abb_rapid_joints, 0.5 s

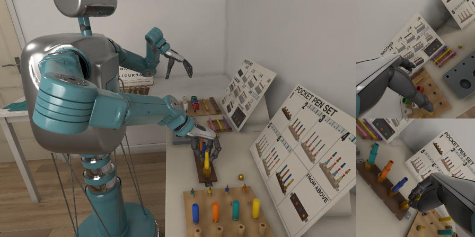R joints 100 71 -117 125 -145 45 -112, 468 -280 73, 6 1 -100, 98 20 6, 4, tips 15 38 124, 24 51 124, 6 62 125. L joints 51 48 -23 143 52 -115 56, 408 238 225, 0 0 -100, -100 0 0, 96, tips 15 12 123, 21 -106 124, 4 -106 125. Torso joints 286. Base. Camera 388 -909 492, 0 92 -40, 100 -3 -7
T_ROB_R: MoveAbsJ [100.1,71.2,-117.3,125.2,-144.9,45.4,-112.3], vmax, fine, tool0;
T_ROB_R: g_MoveTo 3.8;
T_ROB_R: Set_thumb [14.6,37.8,123.7];
T_ROB_R: Set_index [23.7,50.9,124.4];
T_ROB_R: Set_middle [6.3,62.3,125.4];
T_ROB_L: MoveAbsJ [51.2,47.7,-23.2,143.5,52.2,-115.0,56.0], vmax, fine, tool0;
T_ROB_L: g_MoveTo 96.0;
T_ROB_L: Set_thumb [15.2,12.0,123.1];
T_ROB_L: Set_index [21.2,-105.7,124.2];
T_ROB_L: Set_middle [4.1,-106.2,125.3];
Set_torso [286.3];
Set_base [0.0,0.0,0.0];

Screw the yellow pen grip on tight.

T_ROB_R: MoveAbsJ [90.5,49.3,-105.0,121.4,-139.2,99.1,-54.4], vmax, fine, tool0;
T_ROB_R: g_MoveTo 0.0;
T_ROB_R: Set_thumb [16.8,52.4,118.2];
T_ROB_R: Set_index [22.8,47.9,123.2];
T_ROB_R: Set_middle [5.4,50.6,120.6];
T_ROB_L: MoveAbsJ [51.4,47.5,-23.3,143.5,52.3,-115.2,56.1], vmax, fine, tool0;
Set_base [-0.1,-0.1,0.0];
